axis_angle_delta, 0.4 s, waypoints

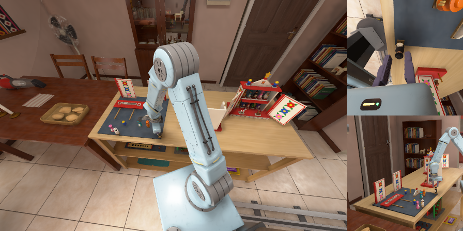R 455 122 94, 0 1 -100, 99 -12 0, 29. Base. Head -19 49. Camera 14 159 710, 62 -21 -76, -32 -95 0

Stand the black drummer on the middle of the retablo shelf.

position: -0.9 -1.0 -0.8; rotation: -1.00 0.05 0.00 8.7
base: 0.0 0.0 0.0
